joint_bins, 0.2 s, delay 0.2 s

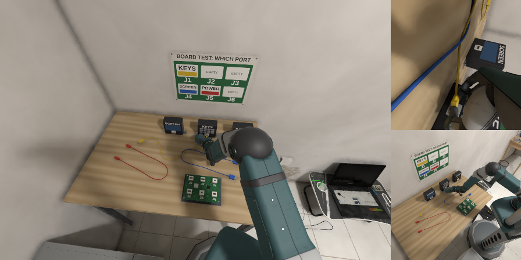R joints -53 59 98 -41 -71, 493 524 22, 83 16 -53, -20 98 -3, 5, tips 17 32 107, 19 60 109, 6 45 62. Torso joints 686. Base. Head 38 51. Camera 0 220 783, 50 39 -77, 61 -79 0

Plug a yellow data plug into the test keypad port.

128 129 126 129 128 0 127 129 128 129 126 127 128 128 128 128 128 128 128 128 128
